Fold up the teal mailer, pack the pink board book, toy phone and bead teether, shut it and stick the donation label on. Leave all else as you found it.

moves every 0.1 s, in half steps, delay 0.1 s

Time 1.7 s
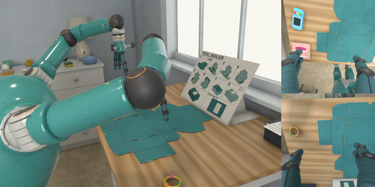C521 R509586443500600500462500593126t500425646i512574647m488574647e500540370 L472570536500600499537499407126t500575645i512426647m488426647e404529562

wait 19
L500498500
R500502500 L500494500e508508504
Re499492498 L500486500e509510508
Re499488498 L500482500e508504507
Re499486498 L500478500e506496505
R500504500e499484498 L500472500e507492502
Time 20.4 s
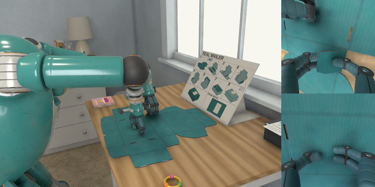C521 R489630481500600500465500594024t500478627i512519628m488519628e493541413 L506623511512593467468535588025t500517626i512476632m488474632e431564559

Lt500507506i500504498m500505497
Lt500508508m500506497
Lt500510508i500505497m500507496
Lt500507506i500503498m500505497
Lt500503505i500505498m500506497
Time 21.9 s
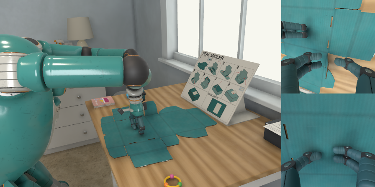C521 R489630481500600500465500594024t500477627i512519628m488519628e493541413 L490610521509597478466524591028t500523629i512478630m488478630e421555573

hold
hold
R501500502500500500500
hold
hold
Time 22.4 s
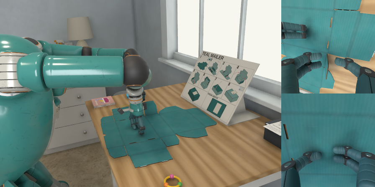C521 R489630481500600500465500594025t500477628i512520629m488520629e493541413 L490610521508597478466523591029t500524630i512478630m488478630e422555572

R500504500
L500500500
R500508500 L496502501
R500518500 L487502502
R500522500 L464504509503500500500
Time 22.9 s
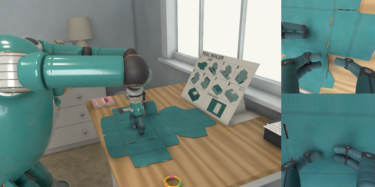C521 R489630481500600500465500594026t500477629i512521629m488521630e493541413 L490609521508597478466523591029t500524630i512478630m488478630e422555573

L430504517507500502500
L406510518510500503500
R499520498498500501500 L400522513508500504500
L401532504505500504500
L402538499
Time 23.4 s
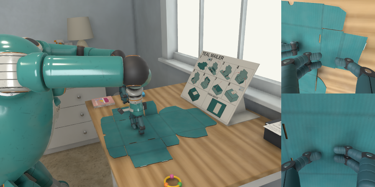C521 R489630482500600500465500594027t500477627i512520628m488520629e493541413 L471612524507599484466517592029t500524630i512478630m488478630e409554581

L405540496502500503500
L409542495502500503500
L429544496
L459548496
L485544496
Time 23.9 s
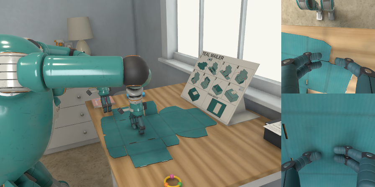C521 R489630482500600500465500594027t500477627i512520628m488520629e493541413 L446622523506599487465514593029t500524630i512478630m488478630e394557587

L501528494
L506512488
L510504480e524506489
L509502478
L508502487
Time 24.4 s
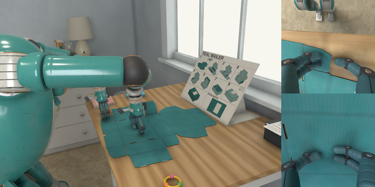C521 R489630482500600500465500594027t500476627i512520628m488520629e493541413 L445629520505599487465514593028t500523629i512478630m488478630e395561585

hold
L503502500500500500500
hold
L503502498
L504502495
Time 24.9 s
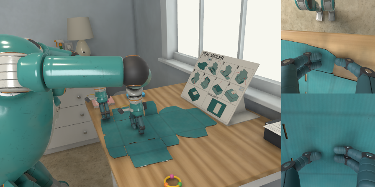C521 R489630482500600500465500594027t500476627i512520628m488520629e493542413 L446629519505599487465514593029t500524629i512478630m488478630e397562585

L505502494
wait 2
L503504498t500497500
hold
L508502497498506501500t500496500
L517496500498514501500
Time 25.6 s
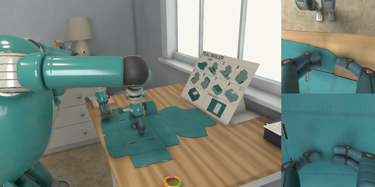C521 R489630482500600500465500594027t500476627i512520628m488520629e493542413 L446628518505599488465513593031t500526630i512478630m488478630e398562584

L523490500497516500500t500495499
L517484500493510498500
L509478496492504496500t500494498
L507474492489500496500t500493497
L506476491490500497500t500493497
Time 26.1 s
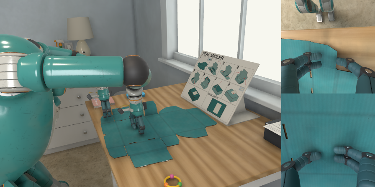C521 R489630482500600500465500594027t500476627i512520628m488520628e493542413 L448625518504599484473516595031t500526631i512478630m488478630e398560585

L506486491t500492497
Lt500492497
Lt500492497
hold
L506496491496500498500
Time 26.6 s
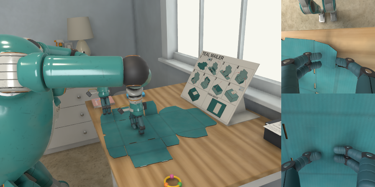C521 R489630482500600500465500594027t500476627i512520628m488520628e493542413 L449622518505598481473520594031t500526630i512478630m488478630e397558586

L508482484490500497500t500491497
L509472476485502496500
L512468469481502494500t500491497
L509480478484500495500
L500500510
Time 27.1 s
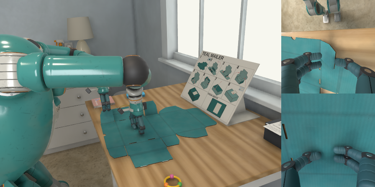C521 R489630482501600500465500594026t500476627i512520628m488520628e493542413 L449617515507596475474526593028t500523628i512478630m488478630e396556587

L495520534t500499502
L493534538501500502500t500502502
L494542525504500502500t500506502
L498548511507500502500t500506502
L504540492
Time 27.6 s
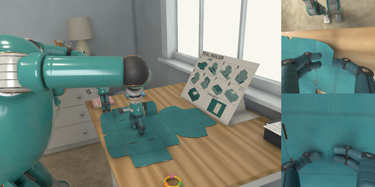C521 R489630482500600500465500594026t500476627i512520628m488520628e493542413 L448621520508595471474530592024t500519628i512478630m488478630e390556589

L510518473
L513494460496500498500
L513474458489500496500t500501500
L514464459486500495500
L513462458488500497500
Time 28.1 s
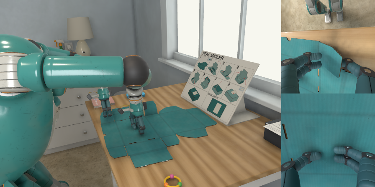C521 R489630482500600500465500594026t500476627i512520628m488520628e493542413 L450624513509595469475532591028t500523629i512478630m488478630e395562586

L514466452492500499500
L516476448494500499500
L518490444t500499500
L518506444501500502500
L516522448504500502500
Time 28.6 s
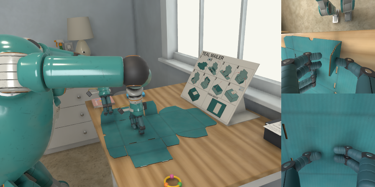C521 R489630482500600500465500594026t500476627i512520628m488520628e493542413 L454616499511592463475539589030t500525630i512478630m488478630e403564581

L514536452504500502500t500498500
L511540464503500500500
L506538485
L502530499
hold
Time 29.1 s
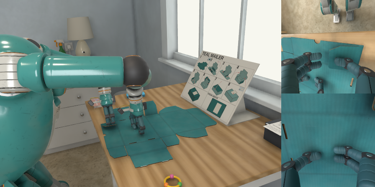C521 R489630482500600500465500594026t500476627i512520628m488520628e493542413 L457624489510593466475536590027t500523629i512478630m488478630e412571573

hold
R499520498 Lt500502501
hold
Lt500503501
hold
R506508485500504503500 L500494507498500501500t500503502
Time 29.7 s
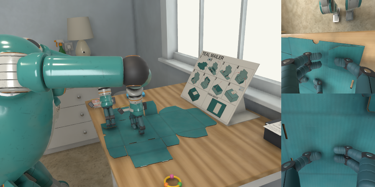C521 R489630482500600500465500594026t500476627i512520628m488520628e493542413 L457625489510594466475535590027t500522629i512478630m488478630e412572572

R520480460500512503500 L497466520501500502500t500503502
R540458437501514502500 L500440533506500501500
R558450437508510501500t500499501 L504434539511500502500
R570464440510504503500e498474424 L515450536516500505500t500499499e524446505
R578474441511502504500e493482430 L533472530523500508500
